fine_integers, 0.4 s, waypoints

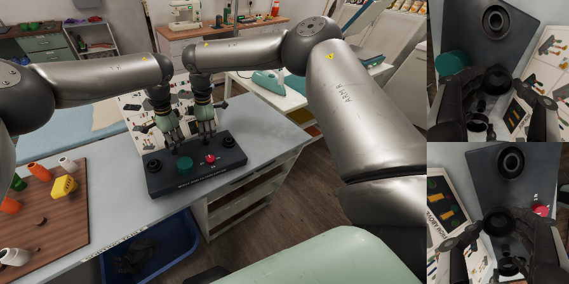R 634 -164 988, -2 -1 -100, -100 3 1, 54, tips 0 -35 145, 23 30 146, 0 37 147, -23 29 146. L 623 -21 988, 0 0 -100, 93 37 0, 54, tips 0 35 144, 23 -29 146, 0 -37 147, -23 -30 146. Base. Camera 133 -27 1476, 64 -23 -73, -33 -94 0
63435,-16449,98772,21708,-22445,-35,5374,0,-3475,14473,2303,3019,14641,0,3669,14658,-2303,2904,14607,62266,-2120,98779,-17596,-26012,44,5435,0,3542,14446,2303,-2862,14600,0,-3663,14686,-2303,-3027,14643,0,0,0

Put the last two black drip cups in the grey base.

63453,-16357,95244,21727,-22474,-17,3909,0,-2438,14299,2303,2650,14564,0,2443,14471,-2303,2597,14522,62326,-2039,95280,-17548,-26029,84,3951,0,2531,14270,2303,-2697,14532,0,-2584,14474,-2303,-2648,14544,1,-8,-5
